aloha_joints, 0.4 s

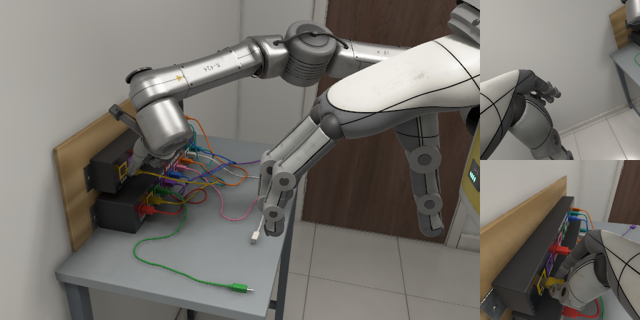R joints 102 15 -101 40 -109 94 -25, 813 -82 147, 56 -12 -82, -19 -98 1, 1, tips 17 39 133, 17 64 135, 7 49 68, -11 47 61. L joints 101 109 -66 109 -77 82 -154, 462 404 396, 0 0 -100, -100 0 0, 104, tips 9 10 133, 25 -112 135, 6 -113 135, -11 -113 131. Torso joints 674. Base. Camera 535 696 585, 6 -89 -46, -100 -9 4
[1.754, 1.904, -1.150, 1.901, -1.350, 1.437, -2.680, 1.00, 0.009, 0.010, 0.133, 0.025, -0.112, 0.135, 0.006, -0.113, 0.135, -0.011, -0.113, 0.131, 1.774, 0.268, -1.764, 0.690, -1.894, 1.644, -0.439, 0.01, 0.017, 0.039, 0.133, 0.017, 0.064, 0.135, 0.007, 0.049, 0.068, -0.011, 0.047, 0.061, 0.674, 0.000, 0.000, 0.000]

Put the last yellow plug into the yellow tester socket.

[1.754, 1.899, -1.150, 1.899, -1.352, 1.438, -2.678, 1.00, 0.009, 0.010, 0.133, 0.025, -0.112, 0.135, 0.006, -0.113, 0.135, -0.011, -0.113, 0.131, 1.762, 0.231, -1.773, 0.606, -1.909, 1.630, -0.486, 0.00, 0.024, 0.076, 0.114, 0.026, 0.025, 0.113, 0.007, 0.049, 0.068, -0.011, 0.047, 0.060, 0.674, 0.000, 0.000, 0.000]
